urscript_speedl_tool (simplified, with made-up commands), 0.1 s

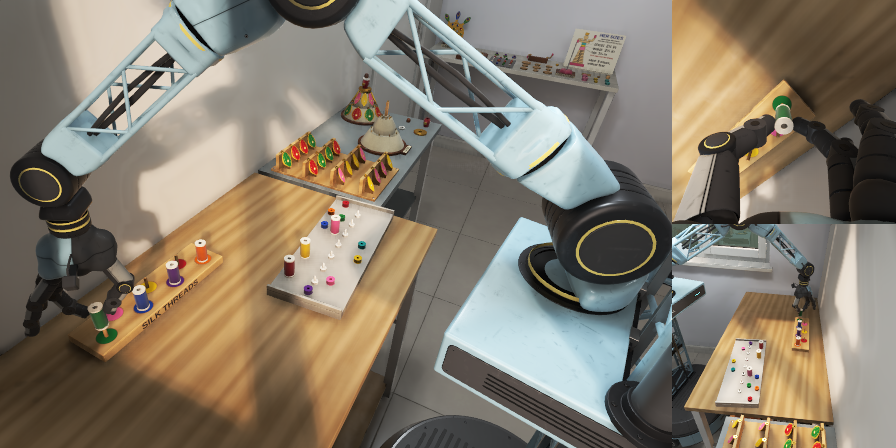R -401 608 555, -3 100 -1, -95 -4 -30, 19, tips 0 -23 175, 30 95 176, 0 20 178, -30 94 176. Camera 713, 4 58 81, 100 -6 0

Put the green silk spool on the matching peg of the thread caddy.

speedl(in_tool([0.006, -0.008, 0.026, 0.00, 0.00, 0.00]), a=5)
rq_move(247)
set_thumb([0.000, 0.000, 0.000])
set_index([0.000, 0.000, 0.000])
set_middle([0.000, 0.000, 0.000])
set_ring([0.000, 0.000, 0.000])
